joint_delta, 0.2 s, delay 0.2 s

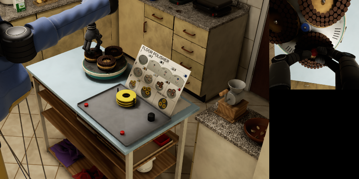R joints 93 12 -114 72 -68 10 -18, 896 -19 139, 0 0 -100, -98 20 0, 11, tips 0 -19 159, 15 16 161, -15 14 160. Torso joints 896. Base. Camera -885 -1337 1393, 71 40 -58, 49 -87 1

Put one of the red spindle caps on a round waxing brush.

R500500502499499501504499t500499500i500501500m500501500
